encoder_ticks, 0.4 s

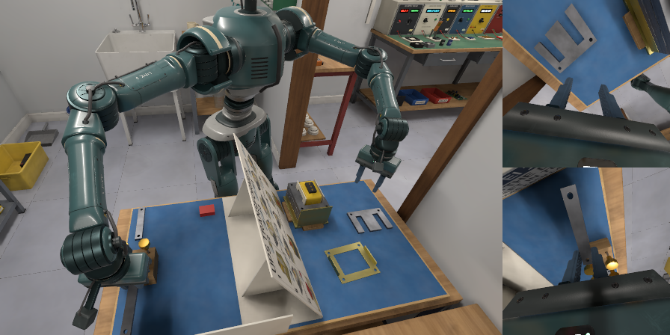R joints 91 89 -112 62 -77 83 15, 292 -659 117, -14 14 -98, -68 -73 -1, 20. L joints 85 7 -103 62 -88 75 -35, 541 17 104, 0 0 -100, -100 0 0, 50. Torso joints 492. Base. Camera 641 -699 693, -48 58 -66, 75 66 4
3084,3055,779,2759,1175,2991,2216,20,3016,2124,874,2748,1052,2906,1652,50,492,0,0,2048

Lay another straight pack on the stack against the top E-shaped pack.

3168,3055,898,2804,1065,3116,2219,9,3016,2124,874,2749,1052,2906,1652,50,493,0,0,2048
